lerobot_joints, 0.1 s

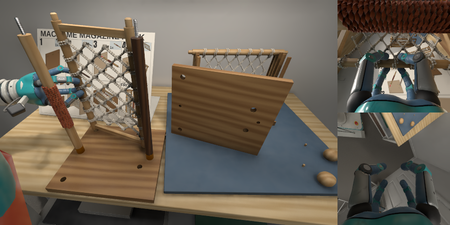R joints 137 81 -123 139 97 -58 117, 360 -251 400, 35 3 -94, 72 -65 24, 46, tips 0 -30 123, 29 0 123, 0 30 123, -30 0 123. L joints 19 89 -102 92 -118 -85 -134, 270 491 178, 83 -55 2, -38 -60 -70, 30, tips 0 22 122, 23 0 122, 0 -21 122, -21 0 122. Torso joints 569. Base. Head 42 37. Camera 140 58 378, 59 53 -60, 67 -74 0
{"right_j1.pos": 137.2, "right_j2.pos": 80.6, "right_j3.pos": -122.5, "right_j4.pos": 139.3, "right_j5.pos": 96.6, "right_j6.pos": -58.5, "right_j7.pos": 116.7, "right_grip.pos": 37, "right_thumb_x.pos": 0.0, "right_thumb_y.pos": -29.7, "right_thumb_z.pos": 123.1, "right_index_x.pos": 29.3, "right_index_y.pos": 0.0, "right_index_z.pos": 122.9, "right_middle_x.pos": 0.0, "right_middle_y.pos": 29.7, "right_middle_z.pos": 122.7, "right_ring_x.pos": -29.7, "right_ring_y.pos": 0.0, "right_ring_z.pos": 123.0, "left_j1.pos": 18.6, "left_j2.pos": 89.5, "left_j3.pos": -101.7, "left_j4.pos": 92.2, "left_j5.pos": -118.0, "left_j6.pos": -85.1, "left_j7.pos": -133.7, "left_grip.pos": 24, "left_thumb_x.pos": 0.0, "left_thumb_y.pos": 22.1, "left_thumb_z.pos": 122.1, "left_index_x.pos": 22.6, "left_index_y.pos": 0.0, "left_index_z.pos": 122.2, "left_middle_x.pos": 0.0, "left_middle_y.pos": -21.1, "left_middle_z.pos": 121.6, "left_ring_x.pos": -21.3, "left_ring_y.pos": 0.0, "left_ring_z.pos": 122.0, "t1.pos": 569.3, "forward.pos": 0.0, "left.pos": 0.0, "turn_left.pos": 0.0, "pan.pos": 42.0, "tilt.pos": 37.0}

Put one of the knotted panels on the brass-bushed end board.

{"right_j1.pos": 137.2, "right_j2.pos": 80.7, "right_j3.pos": -122.6, "right_j4.pos": 139.3, "right_j5.pos": 96.6, "right_j6.pos": -58.5, "right_j7.pos": 116.7, "right_grip.pos": 36, "right_thumb_x.pos": 0.0, "right_thumb_y.pos": -29.5, "right_thumb_z.pos": 122.3, "right_index_x.pos": 29.4, "right_index_y.pos": 0.0, "right_index_z.pos": 122.8, "right_middle_x.pos": 0.0, "right_middle_y.pos": 29.8, "right_middle_z.pos": 122.7, "right_ring_x.pos": -29.7, "right_ring_y.pos": 0.0, "right_ring_z.pos": 122.9, "left_j1.pos": 18.2, "left_j2.pos": 88.4, "left_j3.pos": -101.6, "left_j4.pos": 91.2, "left_j5.pos": -117.9, "left_j6.pos": -85.7, "left_j7.pos": -133.2, "left_grip.pos": 12, "left_thumb_x.pos": 0.0, "left_thumb_y.pos": -10.1, "left_thumb_z.pos": 99.9, "left_index_x.pos": -20.4, "left_index_y.pos": 3.0, "left_index_z.pos": 87.2, "left_middle_x.pos": 2.0, "left_middle_y.pos": 17.9, "left_middle_z.pos": 90.6, "left_ring_x.pos": 19.7, "left_ring_y.pos": 3.0, "left_ring_z.pos": 91.0, "t1.pos": 569.4, "forward.pos": 0.0, "left.pos": 0.0, "turn_left.pos": 0.0, "pan.pos": 42.0, "tilt.pos": 37.0}
